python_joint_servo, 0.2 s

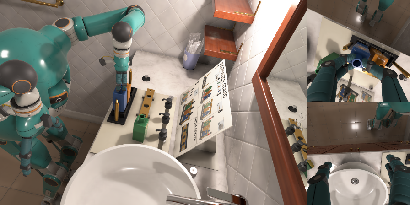R joints 85 121 -27 131 -48 101 137, 283 -336 239, 0 0 -100, 0 100 0, 126, tips 0 -75 146, 12 74 147, -12 74 147. L joints 118 56 -63 117 -71 94 -158, 387 55 177, 2 -8 -100, -37 93 -8, 11, tips 0 14 144, 12 -15 146, -12 -14 145. Torso joints 413. Base. Camera 583 -647 773, -5 73 -68, 98 18 12
right.servo_j([1.476, 2.105, -0.474, 2.281, -0.843, 1.760, 2.383])
right.gripper.move(0.126)
right.move_thumb(0.000, -0.075, 0.146)
right.move_index(0.012, 0.074, 0.147)
right.move_middle(-0.012, 0.074, 0.147)
left.servo_j([2.066, 0.975, -1.098, 2.051, -1.237, 1.648, -2.751])
left.gripper.move(0.011)
left.move_thumb(0.000, 0.014, 0.144)
left.move_index(0.012, -0.015, 0.146)
left.move_middle(-0.012, -0.014, 0.145)
torso.move(0.413)
base.move(0.000, 0.000, 0.000)

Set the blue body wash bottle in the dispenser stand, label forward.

left.servo_j([2.052, 0.981, -1.095, 2.056, -1.241, 1.635, -2.755])
left.gripper.move(0.000)
left.move_thumb(0.000, -0.013, 0.129)
left.move_index(0.012, 0.010, 0.134)
left.move_middle(-0.012, 0.007, 0.136)
